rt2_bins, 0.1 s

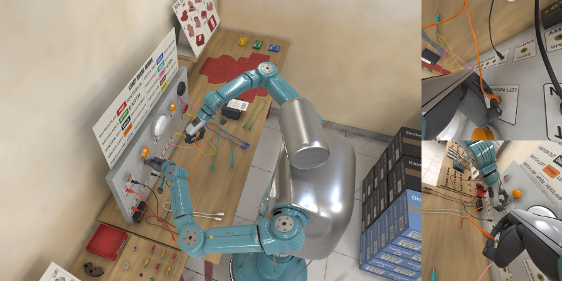R 506 -146 249, 0 0 -100, 68 74 0, 0, tips 19 36 106, 19 56 107, 6 45 63. L 674 15 242, 100 -9 -1, 7 71 70, 1, tips 19 -34 106, 19 -56 107, 7 -46 63. Base. Camera 155 679 1329, 20 -61 -77, -95 -32 0

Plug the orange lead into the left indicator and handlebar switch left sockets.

0 128 128 128 128 128 128 255 128 128 128 128 128 128 128 128 128 128 128 128 128 128 128 255 128 128 128 128 128 128 128 128 128 128 128 128
